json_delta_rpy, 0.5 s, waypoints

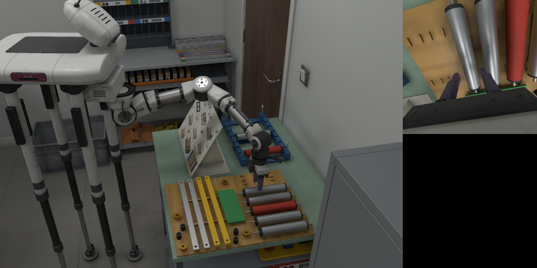R 832 -143 69, 0 0 -100, 25 -97 0, 48. Base. Camera 705 -1463 1169, -7 84 -54, 100 7 -2

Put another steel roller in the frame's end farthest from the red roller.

{"arm": {"position": {"x": -0.2, "y": -0.5, "z": -41.4}}, "base": {"forward": 0.0, "left": 0.1, "turn_left": 0.0}}
